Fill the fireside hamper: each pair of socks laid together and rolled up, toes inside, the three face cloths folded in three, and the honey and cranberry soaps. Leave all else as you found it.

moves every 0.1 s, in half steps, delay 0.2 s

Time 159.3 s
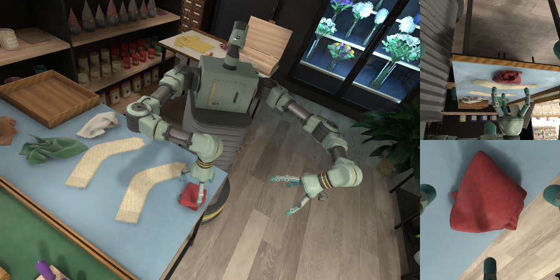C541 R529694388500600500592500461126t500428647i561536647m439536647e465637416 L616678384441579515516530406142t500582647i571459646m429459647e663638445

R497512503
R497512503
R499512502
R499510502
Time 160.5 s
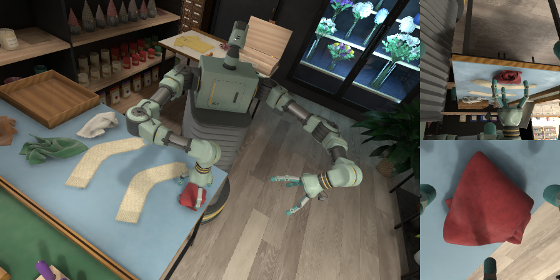C541 R529701388500600500592500461126t500428647i561536647m439536647e465642417 L616677384441579515516530406142t500582647i571459646m429459647e663638445

R497512503
R497510503
R499510502
R499510502
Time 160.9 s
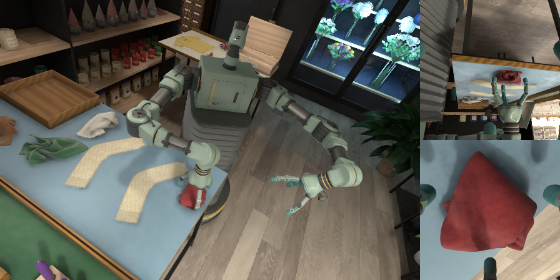C541 R529704388500600501592500461126t500428647i561536647m439536647e465644417 L616678384441579515516530406142t500582647i571459646m429459647e663638445

R499512502
R499512502
R499512502
R499510502
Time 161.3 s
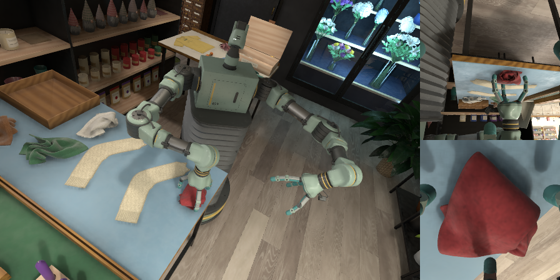C541 R529706388500600500592500461126t500428647i561536647m439536647e465645417 L616678384441579515516530406142t500582647i571459646m429459647e663638445

R499510502
R499510502
R500510503
hold
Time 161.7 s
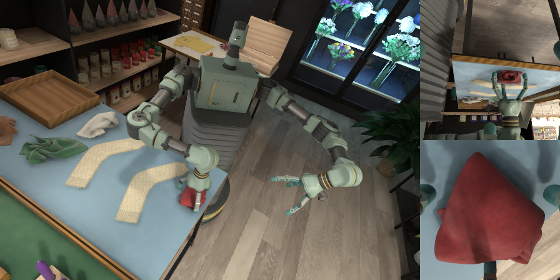C541 R529709388500600500592500461126t500428647i561536647m439536647e465647417 L616677384441579515516530406142t500582647i571459646m429459647e663638445

hold
R499498502
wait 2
Rt500503500i499499500m501499500
Rt500507500i493496501m506496501
Rt500502500i499499500m501499500
Rt500505501i494496501m506497501
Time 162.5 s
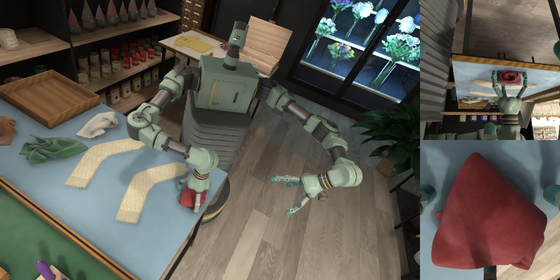C541 R529710388500600500592500461126t500429647i561536647m439535647e465648417 L616677384441579515516530406142t500582647i571459646m429459647e663638445

Rt500502500i498499500m502499500
hold
Rt500499500i499499500
Rt500504500i493496500m507496500
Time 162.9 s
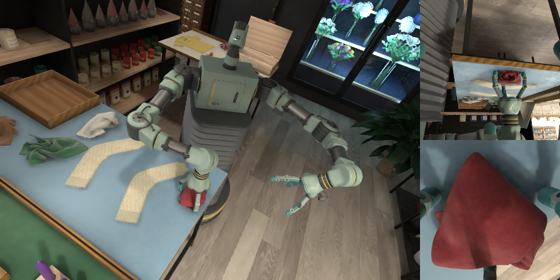C541 R529710388500600500592500461114t500435647i556532647m444533647e465648417 L616677384441579515516530406142t500582647i571459646m429459647e663638445

Rt500500499i499500500m500500499
Rt500500499i502501499
Rt500499500i500500499m499500500
Rt500504501i494496500m506496500
Rt500502500i499499500m501499500
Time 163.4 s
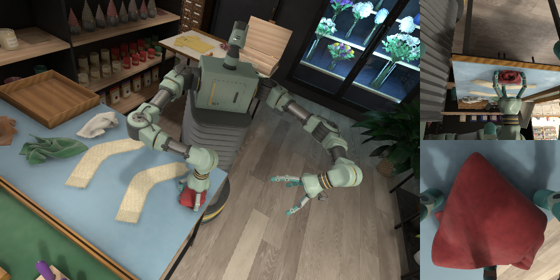C541 R529710388500600500592500461108t500436647i552530647m447531647e465648417 L616677384441579515516530406142t500582647i571459646m429459647e663638445

Rt500507500i494496500m507496500
Rt500504500i499500500m501499500
hold
Rt500502500i495497500m505497500
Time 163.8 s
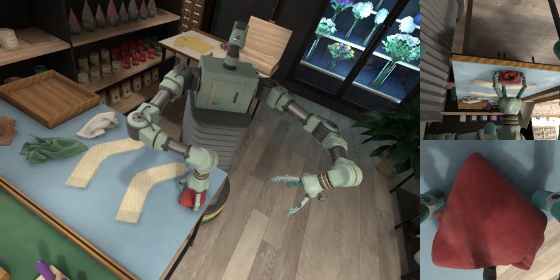C541 R529710388500600500592500461103t500439647i550529647m449529647e465648417 L616678384441579515516530406142t500582647i571459646m429459647e663638445

Rt500507500i489493500m511494500
Rt500511500i484490499m516491499
Rt500512499i485491498m515492498
Rt500511499i487493498m513493498
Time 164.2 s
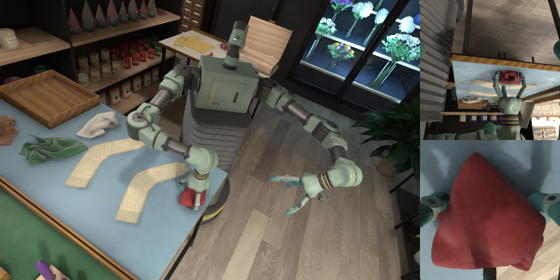C541 R529710388500600500592500461091t500444647i545526647m455526647e465648417 L616678384441579515516530406142t500582647i571459646m429459647e663638445

Rt500510498i491495498m509495498
Rt500507499
Rt500501500i502501501m498501501
Rt500495501i510506502m491505502
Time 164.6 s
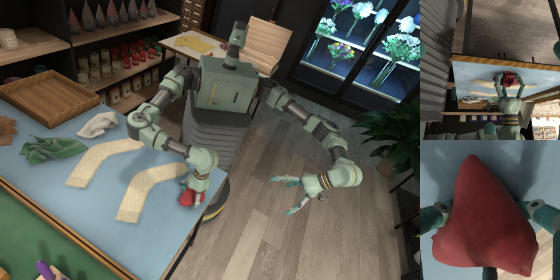C541 R529710388500600500592500461057t500458646i529517645m470517645e465648417 L616677384441579515516530406142t500582647i571459646m429459647e663638445

Rt500492501i513507502m488507502
Ri510506501
hold
hold
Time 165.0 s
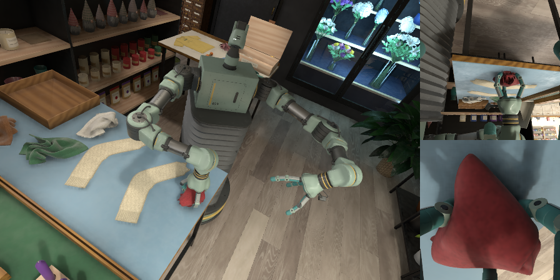C541 R529710388500600500592500461068t500456646i536520646m465520646e465648417 L616677384441579515516530406142t500582647i571459646m429459647e663638445

hold
Rt500501500i498499500m502499500
Rt500506500i492496499m508496499
Rt500510499i487492498m513493498
Rt500513498i485491497m515491497
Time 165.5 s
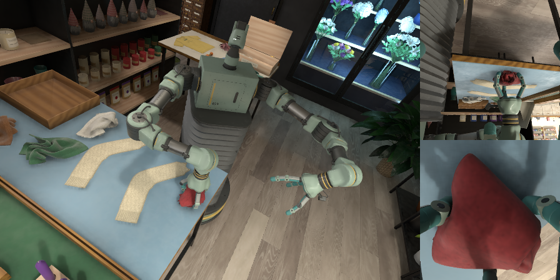C541 R529710388500600500592500461076t500454646i540523647m461523647e465648417 L616677384441579515516530406142t500582647i571459646m429459647e663638445

Rt500512498i487492497m513492497
Rt500508499i493496499m507496499
Rt500504500
Rt500502501i500500501m500500501
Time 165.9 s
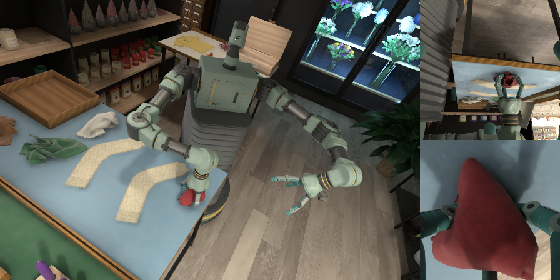C541 R529710388500600500592500461043t500467645i525514644m476514644e465648417 L616677384441579515516530406142t500582647i571459646m429459647e663638445

Rt500501501
Ri501501501m499501501
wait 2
R497482503i500500501
R497466503t500500501m499500501
R499454502i500500501
R499452504
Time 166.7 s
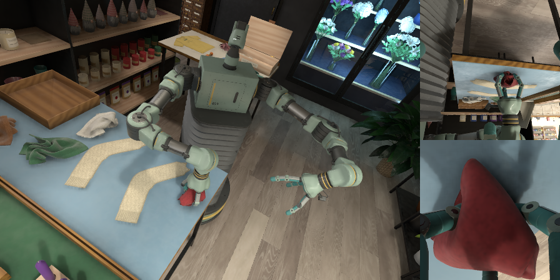C541 R529710388500600500592500461044t500469646i526515646m475515645e465648417 L616678384441579515516530406142t500582647i571459646m429459647e663638445

R493452512t500501500m501500500
R486450517i499499500
R481448523m501499500
R480448525m501499500
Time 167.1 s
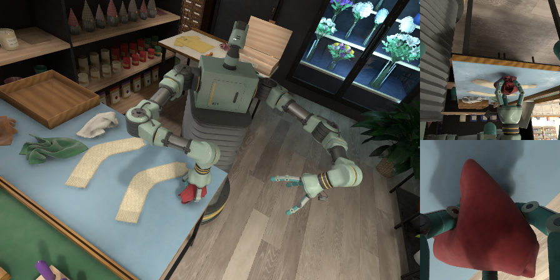C541 R529703388500600500592500461045t500469647i526515647m474515646e464643417 L616677384441579515516530406142t500582647i571459646m429459647e663638445

R480448525
R481448523t500501500
R481448523
R481448523
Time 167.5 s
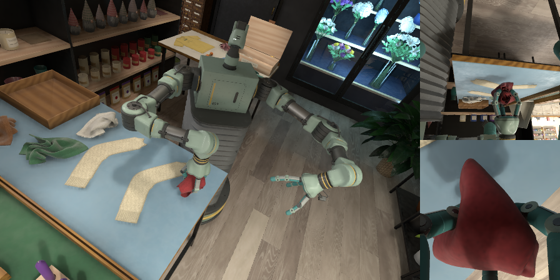C541 R526693392500600500592500461044t500469647i526515647m475515646e460637418 L616677384441579515516530406142t500582647i571459646m429459647e663638445

R480448525i499499500
R481450523t500501500
R486466517m501499500
hold
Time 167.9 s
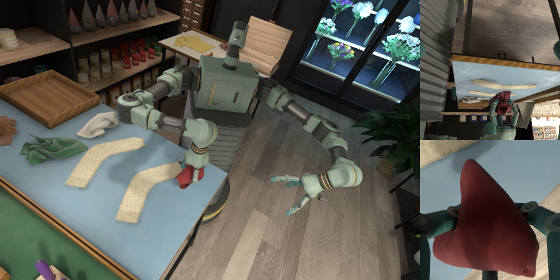C541 R522683396500600500592500461043t500470647i526515647m475514646e456632420 L616678384441579515516530406142t500582647i571459646m429459647e663638445

hold
Rt500501500i499499500
Rm501500500
hold
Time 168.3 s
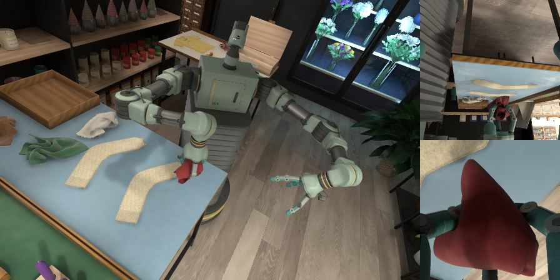C541 R521679398500600500592500461042t500471647i525514647m475514647e455629421 L616677384441579515516530406142t500582647i571459646m429459647e663638445

Rt500501500
Rm501499500 B499498498
Ri499499500 B498497496
Rt500501500 B498495494
Rt500502499i498499499 B497494492
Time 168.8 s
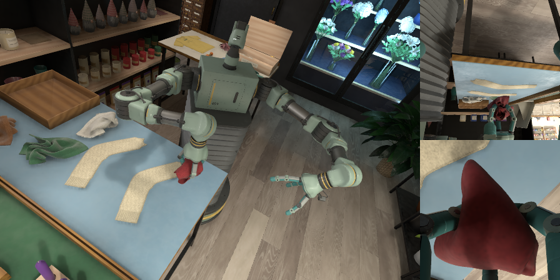C541 R520680398500600500592500460041t500471647i525514647m476514647e454629421 L616678384441579515516530406142t500582647i571459646m429459647e663638445

Rm502499499 B496492490
Rm502499500 B496492489
B496491489
B495490488
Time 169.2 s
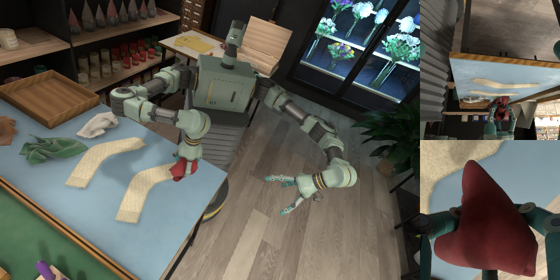C541 R514680400500600500591500458038t500473646i523514646m477513646e450629424 L610678384441579517514530406142t500582647i571459646m429459647e659638444

B495490488
B495491488
B495491489
B496491489
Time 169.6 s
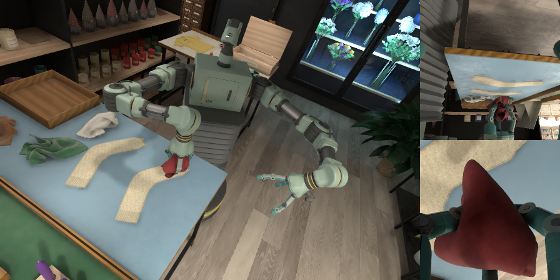C541 R506680403500600500589500455037t500473646i523513646m477513647e443629429 L601677383442579519511530405142t500582647i571459646m429459647e652638441

R500496503 B497492490
B497494491
B497495494
B498496496
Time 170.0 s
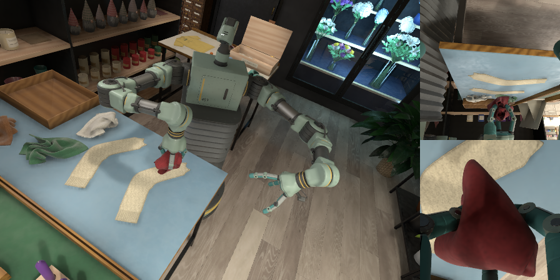C541 R499679405500600500588500453037t500473646i523513646m478513647e436629434 L593677383442579521508530405142t500582647i571459646m429459647e646638439

B499498498
B498496495
B493487482
B485472464
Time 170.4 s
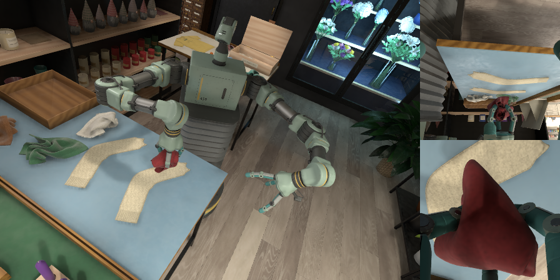C541 R496679407500600500587500452037t500473646i523513646m478513647e433629436 L590677383443579521507530405142t500582647i571459646m429459647e643638439

B479461449
B476456445
B479461451
B486473466
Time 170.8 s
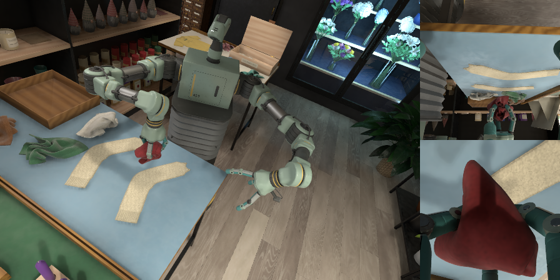C541 R473679418500600500582500442037t500473646i523513646m478513647e416629451 L564678384445579527496530405142t500582647i571459646m429459647e626638435

R519496495500500503500
hold
hold
R500498500
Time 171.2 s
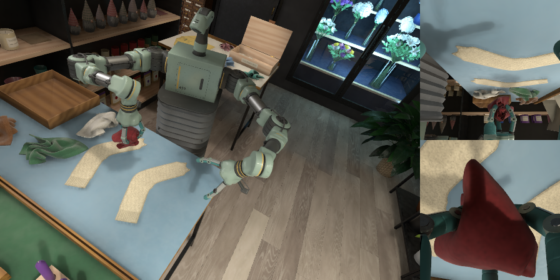C541 R453679429501600500577499436037t500473646i523513646m478513647e398629469 L541677389448580531489530405142t500582647i571459646m429459647e604638432

hold
hold
hold
hold
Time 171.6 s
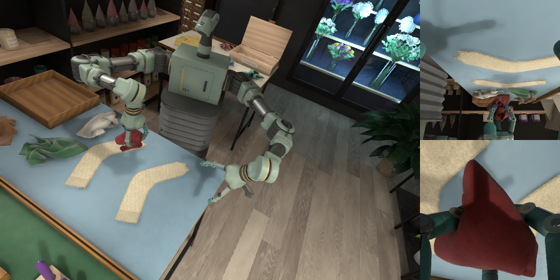C541 R456679428500600500577500436037t500473646i523513646m478513647e399629469 L543678387447579532489530405142t500582647i571459646m429459647e606638432

hold
hold
hold
hold
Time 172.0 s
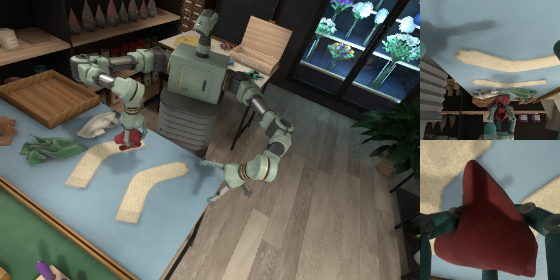C541 R455679428500600500577500436037t500473646i523513646m478513647e399629469 L543678387447579532489530405142t500582647i571459646m429459647e605638432

R469494521 L479490519
R443492538t500499500i501500500m499501499 L460486532
R419490550i501501501m498501500 L443482544
R417490553t500499500i502501500m497502500 L439480546
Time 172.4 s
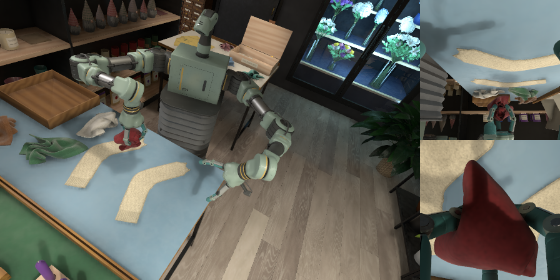C541 R453679429500600500577500436037t500473646i523513646m478513647e398629469 L542677389447579532489530405142t500582647i571459646m429459647e606638433

R418490552t500499500m498501500 L440480544
R421490551 L443480544
R421490551 L444482542
R421490551 L445480545
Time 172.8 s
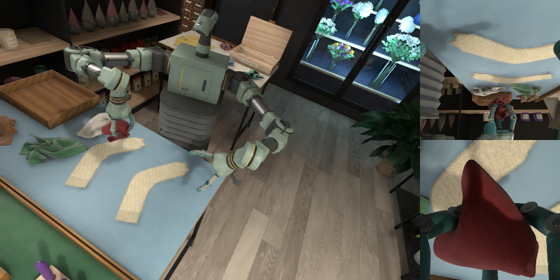C541 R440678437500600500577500436042t500471646i525515647m475515647e387629483 L532674396448579531489530405142t500582647i571459646m429459647e606639433

R421490551 L443480544
R421490551 L443480544
R421490551 L444482542
R421490551 L446482543
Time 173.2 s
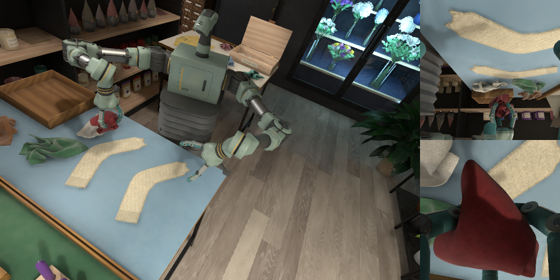C541 R423676448500600500577500436043t500471646i526515646m475515646e378628498 L521671404448579531489530405142t500582647i571459646m429459647e603640432

R422490550 L446482543e466512488
R422490550 L444480542e462512487
R428496555500498500500 L439482543e459510487
R433498559500494500500 L434480542502502501500e450500485
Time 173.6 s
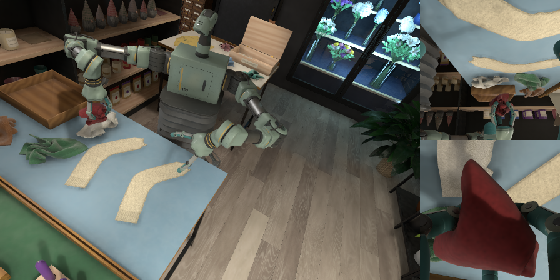C541 R409675457500600500577500436043t500471646i526515646m475515646e373629514 L510668411448579531489530405142t500582647i571459646m429459647e599640430

R439502564500492500500 L430482543502504501500e443496484
R439504564502492501500 L429484542500504503500
R439506564502492501500 L429484542500504503500
R441504562499492502500 L430484541
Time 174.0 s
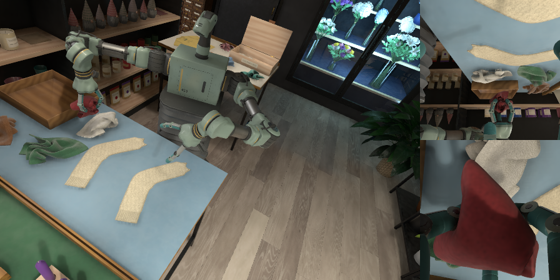C541 R396675467501600500579499439043t500471646i526515646m475515646e370632529 L498665419448579533488531406142t500582647i571459646m429459647e591641427

R441502562499492502500 L430484541502504501500
R441502562499494502500 L430484541
R441504562502494501500 L429484542500504503500
R441504562502492501500 L430484541
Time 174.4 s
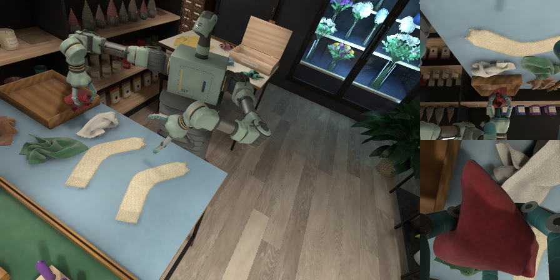C541 R385677479500600499582499443043t500471646i526515646m475515646e370636544 L484663426448578534485531406142t500582647i571459646m429459647e580640425

R442504564500492500500 L432484542500504503500
R441504565500492500500 L430482541
R439504564500492500500e517516555 L429482542500504500500
R439504564500492500500 L429482542500504500500
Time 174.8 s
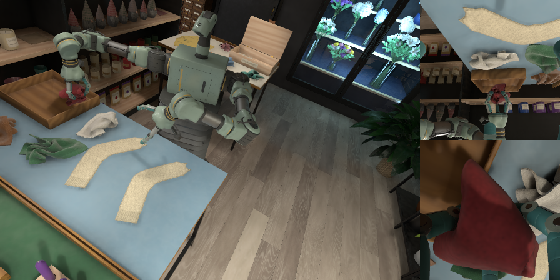C541 R374678490501600500585499447043t500471646i526515646m475515646e372639556 L471660434448578536483531407142t500582647i571459646m429459647e568639424

R441504562500492500500 L430484543500504503500
R443504559502494501500 L436486540500504503500
R461500541500496503500 L457490527
L481492513
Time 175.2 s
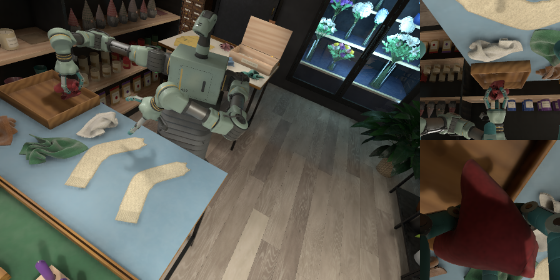C541 R363680500501600500587499450043t500471646i526515646m475515646e376641567 L459658440449578537481532407142t500582647i571459646m429459647e555637425

hold
hold
R504496501 L504498501
hold
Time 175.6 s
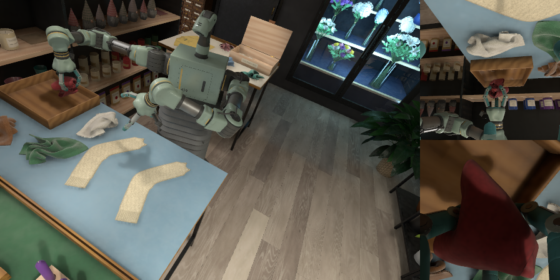C541 R358680505500600500588499452043t500471646i526515646m475515646e377641570 L453657444449577538480532407142t500582647i571459646m429459647e550636426

hold
hold
R504496501 L504498501
hold
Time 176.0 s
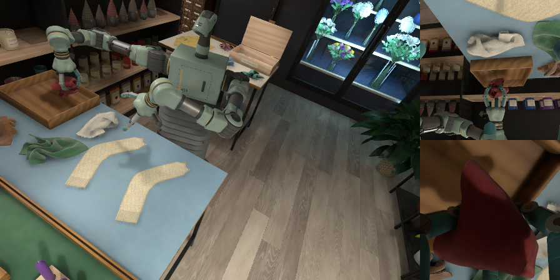C541 R358680505500600500588500452043t500471646i526515646m475515646e377641570 L453657444449577538480531407142t500582647i571459646m429459647e550636426

hold
hold
hold
R501518506
R500540510500498500500
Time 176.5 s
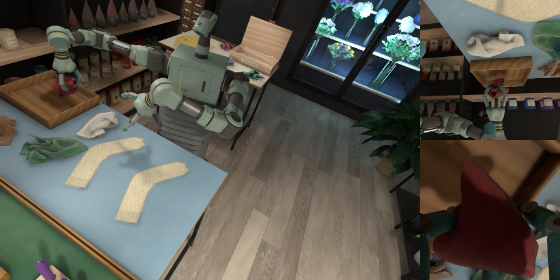C541 R359680505500600500588500452043t500471646i526515646m475515646e377641570 L454657443449577538480532407142t500582647i571459646m429459647e550636426

R497558513
R495558512e507528511
R495558512e507528511
R495554512
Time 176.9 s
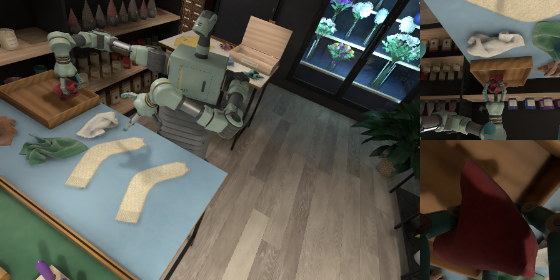C541 R358686506500600500588500453043t500471646i526515646m475515646e378643572 L454657443449577538480532407142t500582647i571459646m429459647e550636426

R500536510
R501516506
hold
hold
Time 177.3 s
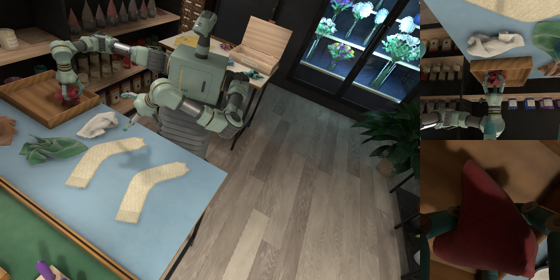C541 R357697508500600500588500453043t500471646i526515646m475515646e379647574 L454657443449577538480532407142t500582647i571459646m429459647e550636426

hold
hold
hold
R502494501
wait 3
